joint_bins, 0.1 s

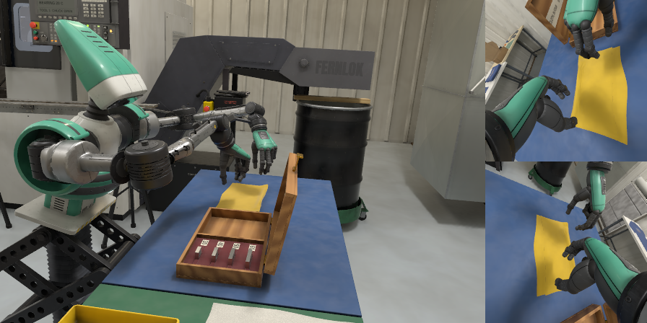R joints 109 20 -83 99 82 -66 27, 489 113 940, -3 -2 -100, 57 82 -3, 50, tips 15 14 124, 23 80 126, 7 80 125, -10 40 66, -21 39 60. L joints 102 65 -75 91 109 -74 -33, 565 271 938, -3 2 -100, -52 85 3, 50, tips 15 -14 125, 24 -79 125, 6 -79 125, -10 -40 66, -21 -39 59. Torso joints 154. Base. Camera 675 -1104 1344, -12 96 -27, 99 14 5

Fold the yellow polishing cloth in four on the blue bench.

126 127 130 127 133 130 111 133 128 128 128 128 128 128 128 128 128 128 128 128 128 128 128 127 125 129 124 134 124 114 133 128 128 128 128 128 128 128 128 128 128 128 128 128 128 128 128 128 128 128
